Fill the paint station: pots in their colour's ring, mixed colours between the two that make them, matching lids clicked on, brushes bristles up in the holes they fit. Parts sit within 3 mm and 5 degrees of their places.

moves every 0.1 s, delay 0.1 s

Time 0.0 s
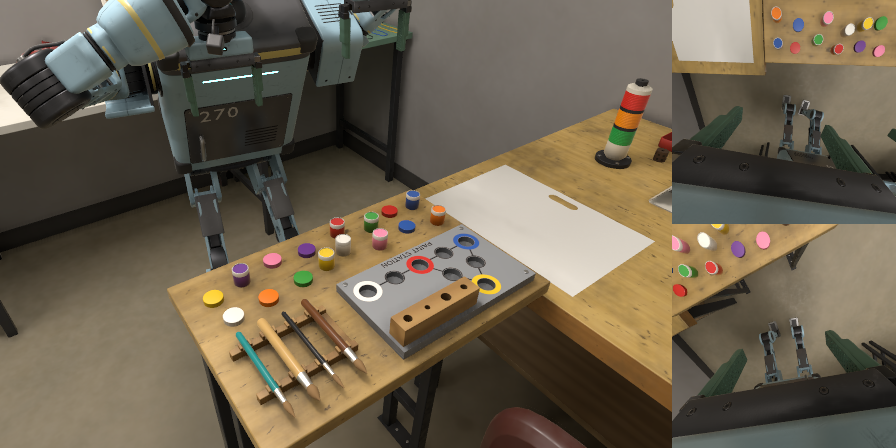C536 R446591465501600500408501461110e385569433 L517575493500600501408500461110e555535558

hold
B503502502
B511507507
B521515513
B530523519
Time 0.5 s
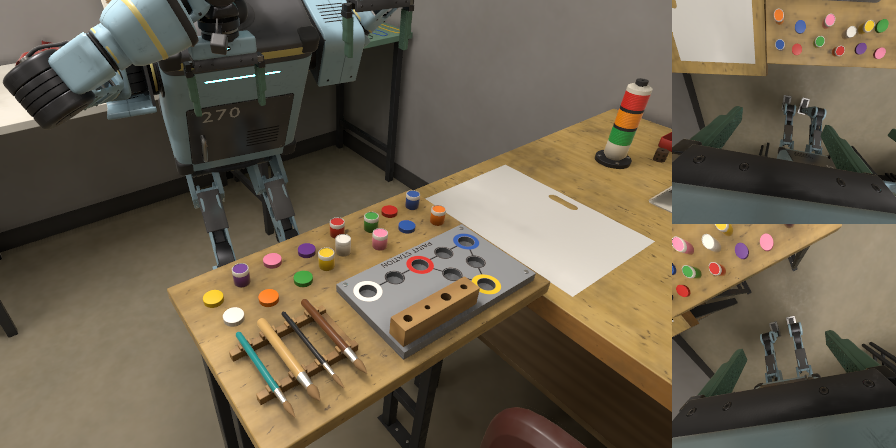C536 R449591464501600500408501460110e388569431 L519574493500600500408500460110e557535558

B538529524
B544532528
B547534530
B547535530
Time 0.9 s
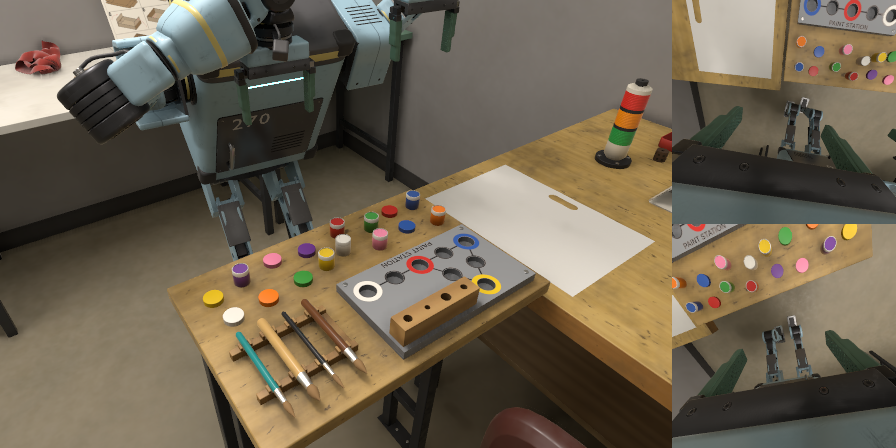C536 R475591456501600500412501453110e413569419 L543575489500600500412500453110e573535557

B545533529
B540530526
B532524521
B523518516
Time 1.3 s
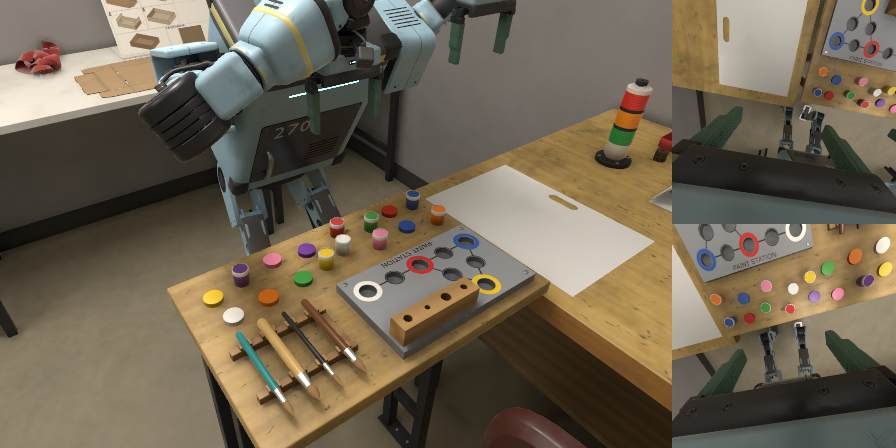C536 R504591448500600501416501446110e445569407 L569575487499600501416500446110e593535557

B514510509
hold
hold
hold
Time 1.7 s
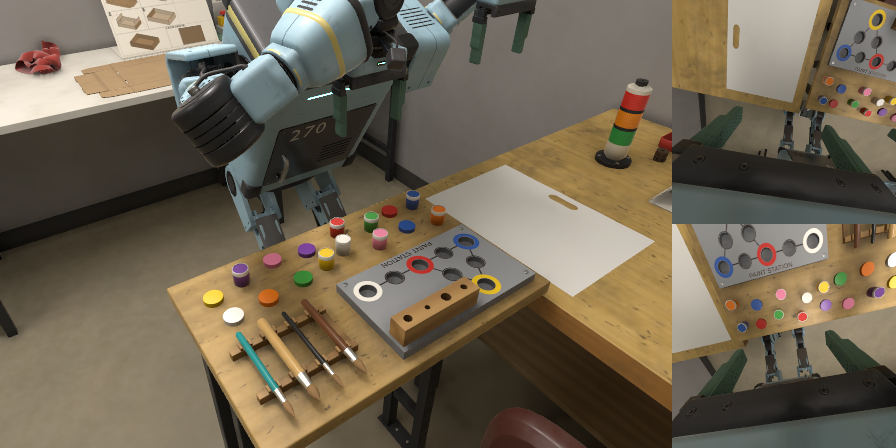C536 R512591447500600501417500444110e458569403 L576575487499600501417500444110e601535558

hold
hold
hold
hold
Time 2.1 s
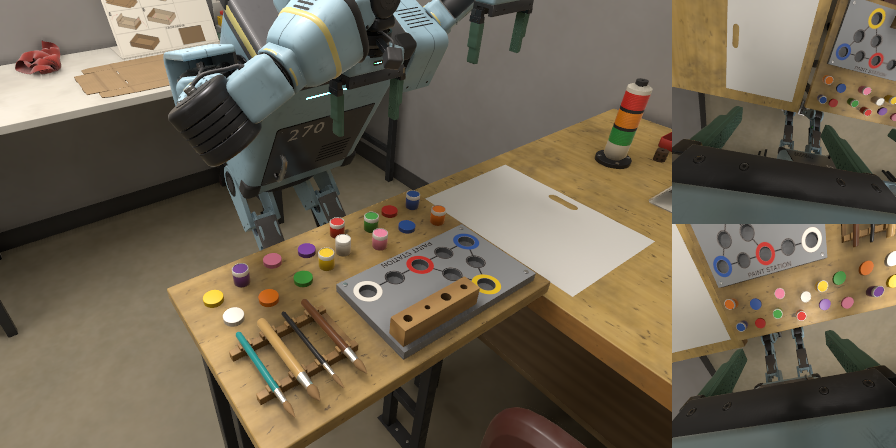C536 R511591447501600500417501444110e457569403 L575575487500600500417500444110e600535558

hold
R496515499e489500497 L513500509
R491531498500500500460e478499495 L526500518
R488542497500500500460e471498494 L528500520
R486548497500500500460e476510493 L523500516
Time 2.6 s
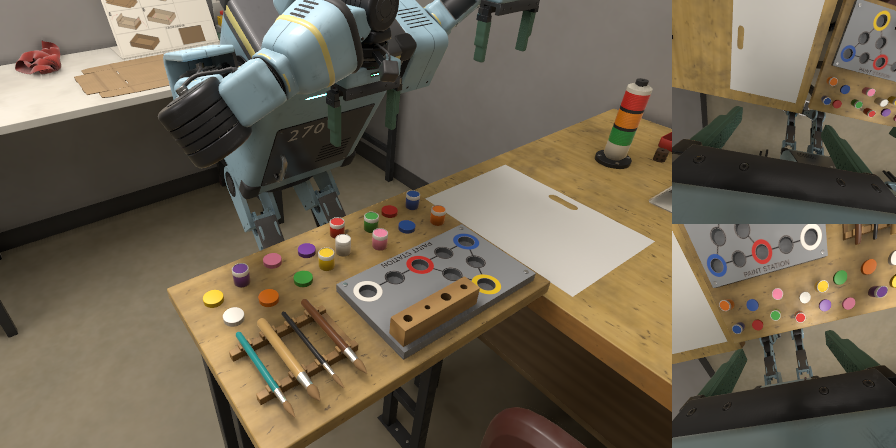C536 R509598446500600500417501444108e453569402 L580575491500600500417500444110e602538562

R485552496500500500460e482523492 L513500509
R485553496500500500465e484529492 L505501503
R485551497
R485549498
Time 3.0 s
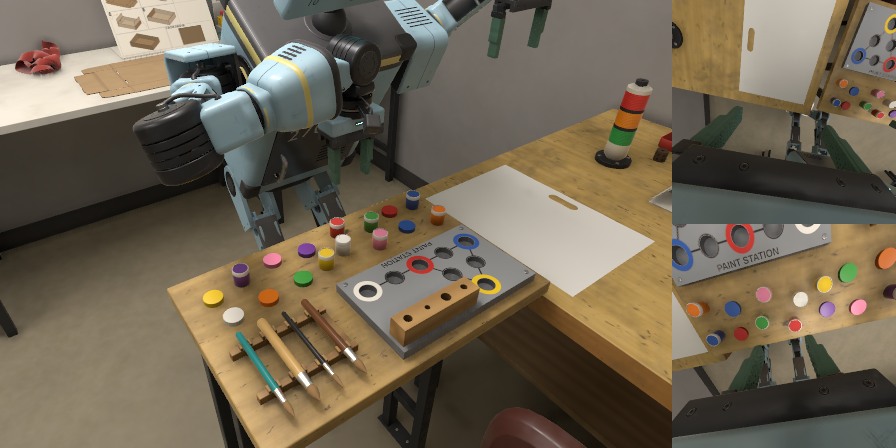C536 R503619445500600500417500444050e444577398 L586575495499600500417500444110e605542567

R488540498
R491529498
R496516499
hold
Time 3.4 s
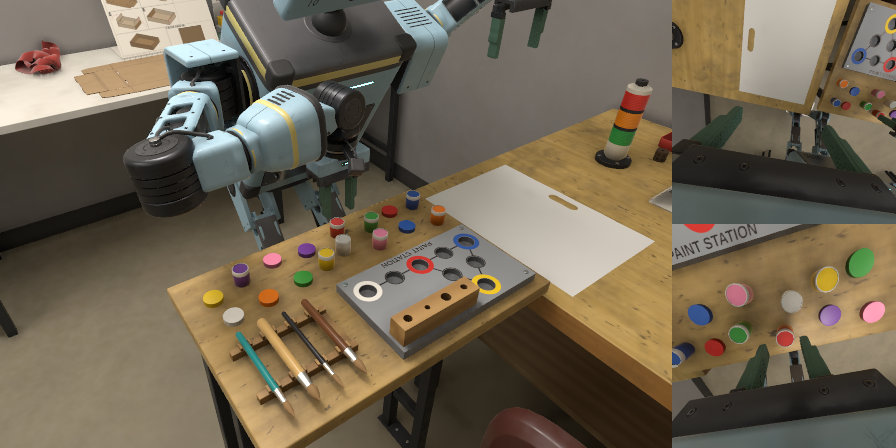C536 R499635444500600500417500444044e438588397 L586575495500600500417500444110e604542567

R500500500
hold
R500502499
R500512500
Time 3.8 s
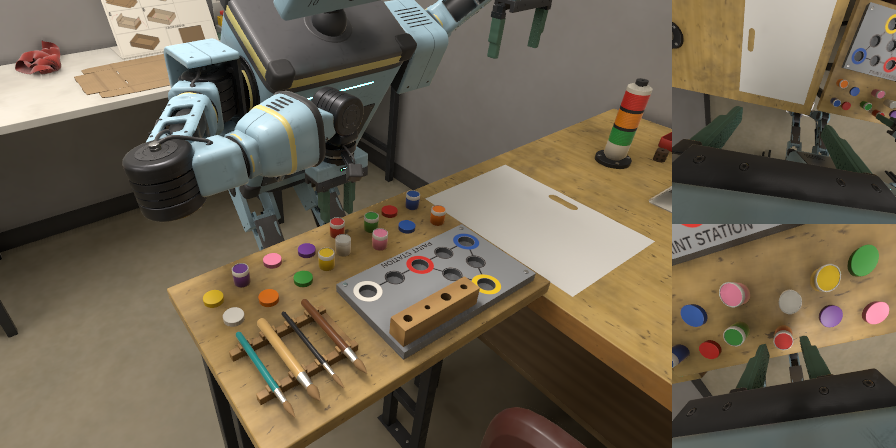C536 R498638444500600500417500444044e438589397 L586575495500600500417500444110e604542567

R500522500
R500520500
R500511500
R500504501
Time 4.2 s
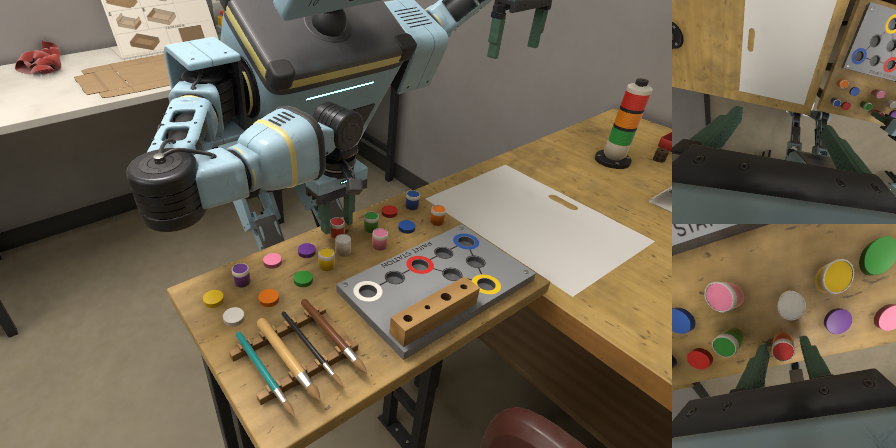C536 R498645444500600500417500444044e438593397 L586575495500600500417500444110e604542567

hold
hold
R500500499500499500460
R500500499500499500460e500496500
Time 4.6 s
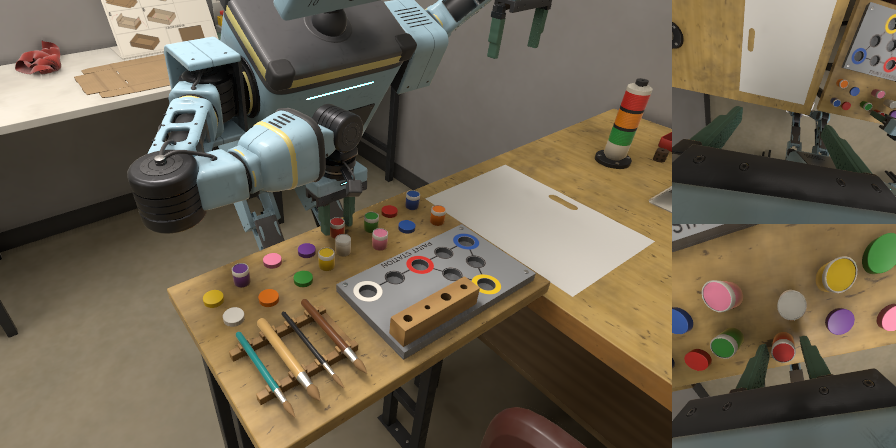C536 R498646444500600500417500444043e438594397 L586575495500600500417500444110e604542567

R500500500500500500464
hold
hold
hold
R500485500
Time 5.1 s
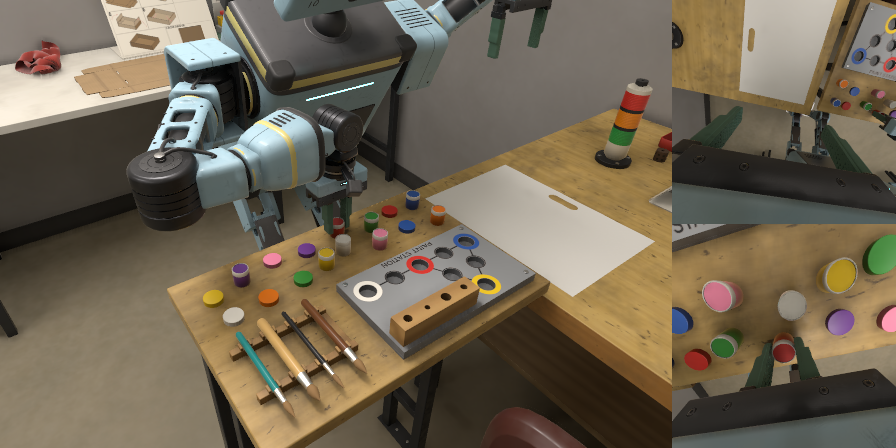C536 R498646444500600500417500444029e438593397 L586575495500600500417500444110e604542566

R502470498
R512467491
R524475483500500501500
R534487475
